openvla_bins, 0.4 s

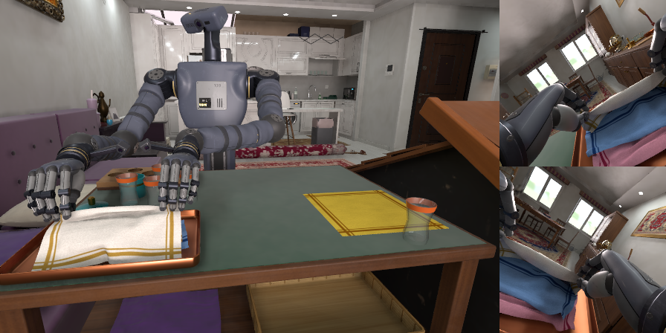R -341 88 511, 22 91 -36, 14 -39 -91, 0, tips 16 46 122, 22 58 125, 4 54 124, -13 52 122, -27 54 109. L -161 76 541, -2 92 -40, -14 39 91, 0, tips 16 -45 122, 21 -58 126, 4 -54 123, -12 -51 122, -28 -53 109. Base. Camera 286, 0 -97 -26

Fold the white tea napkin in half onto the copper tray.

126 131 142 140 128 130 0 128 128 128 128 128 128 128 128 128 128 128 128 128 128 128 126 131 142 140 128 130 0 128 128 128 128 128 128 128 128 128 128 128 128 128 128 128 128 128 128
